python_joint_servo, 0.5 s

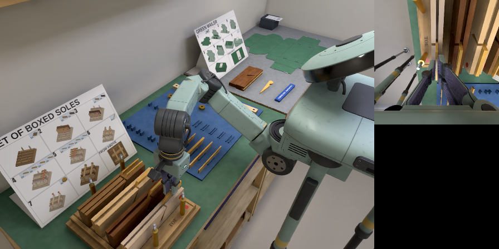R joints -2 117 -67 103 -57 104 23, 423 369 151, 0 0 -100, 100 2 0, 4. Torso joints 600. Base. Camera 92 779 831, 44 -63 -64, -80 -59 3
arm.servo_j([-0.032, 2.046, -1.175, 1.797, -1.000, 1.807, 0.408])
arm.gripper.move(0.004)
torso.move(0.600)
base.move(0.000, 0.000, 0.000)

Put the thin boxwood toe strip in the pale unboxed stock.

arm.servo_j([-0.023, 2.036, -1.186, 1.828, -1.017, 1.782, 0.425])
arm.gripper.move(0.000)
